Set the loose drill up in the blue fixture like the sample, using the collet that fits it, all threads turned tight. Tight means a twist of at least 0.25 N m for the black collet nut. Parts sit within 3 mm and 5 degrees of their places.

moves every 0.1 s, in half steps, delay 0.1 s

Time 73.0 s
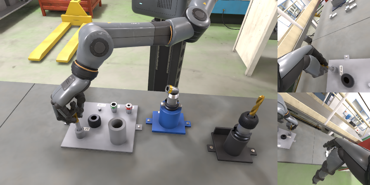C541 R417544425500600500450500413096t517487622i529606624m506607625r482607621e406540521 L457604343511599496586493550002t516464623i524447625m506445625r486457556e546561408

L500510500
hold
hold
Lt504486495m500506497
Lt503489497i499508497m500504498
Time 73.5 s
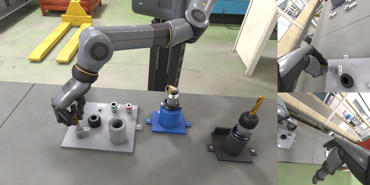C541 R417544425500600500450500413096t517487622i529606624m506607625r482607621e406540521 L456606344511599496586493550002t516464623i524448625m506445625r486457556e545562408

Lt501496499i500503499m500501499
Lt499500500i500499500m500499500
Lt500501500i500499500m500498500
Lt500502500i500498500m500498500
Lt500502500i500498500m500498500
L502496500t500505500i501493500m500494500r500501502
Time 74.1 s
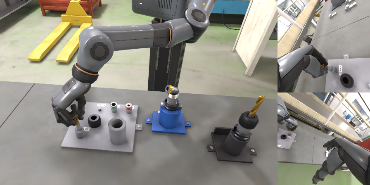C541 R417544425500600499450500413096t517487622i529606624m506607625r482607621e406540521 L456606344511599496586493550006t516467624i524445625m506443625r486457556e545562408

L502472500t501510500i501484500m500489500r500501505
L500444500500498500500t501515500i502482499m500485500r500502506
L498428502498492498500t501514500i502484499m500486500r500502506
L502430504494486497500t500508500i501492500r500501505
